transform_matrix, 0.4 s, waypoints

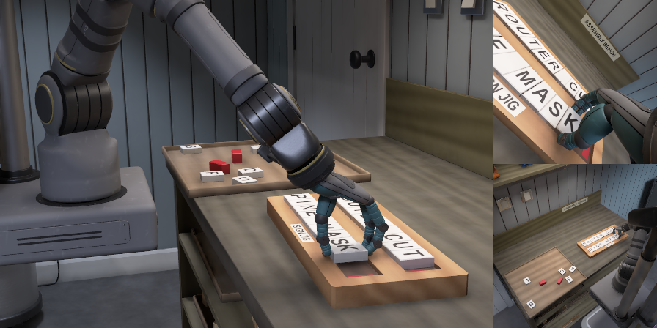R 411 -321 43, 0 0 -100, 100 -5 0, 43, tips 12 11 105, 18 67 105, 3 67 105. Base. Camera 91 -1162 369, 21 95 -23, 98 -22 -3
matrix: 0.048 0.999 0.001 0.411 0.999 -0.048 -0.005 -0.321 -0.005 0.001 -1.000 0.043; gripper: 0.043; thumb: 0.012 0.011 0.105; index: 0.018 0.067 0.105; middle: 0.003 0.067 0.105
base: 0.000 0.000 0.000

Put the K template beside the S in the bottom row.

matrix: 0.049 0.999 0.001 0.411 0.999 -0.049 -0.004 -0.321 -0.004 0.002 -1.000 0.042; gripper: 0.050; thumb: 0.012 0.009 0.105; index: 0.018 0.071 0.105; middle: 0.003 0.071 0.105
